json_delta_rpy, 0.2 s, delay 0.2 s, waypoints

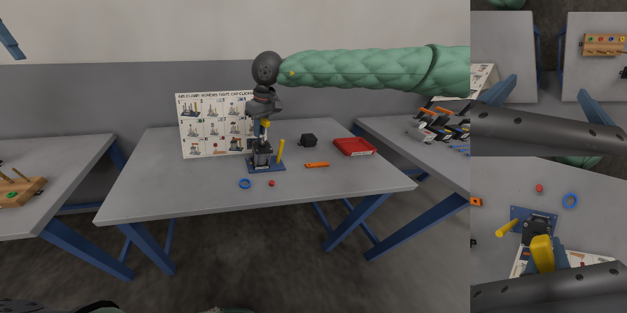R 652 -26 199, 0 0 -100, -62 79 0, 17. L 546 655 448, 0 0 -100, 0 100 0, 110. Base. Camera 145 12 507, 76 8 -65, 10 -99 0

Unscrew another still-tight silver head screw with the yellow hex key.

{"right": {"position": {"x": -0.2, "y": 2.0, "z": 4.0}, "rotation": {"roll": -0.3, "pitch": 0.0, "yaw": -48.9}, "grip": 0.00}, "left": {"position": {"x": -0.5, "y": 0.5, "z": 0.3}, "rotation": {"roll": 0.0, "pitch": -0.1, "yaw": 0.0}}, "base": {"forward": -0.1, "left": 0.5, "turn_left": 0.0}}
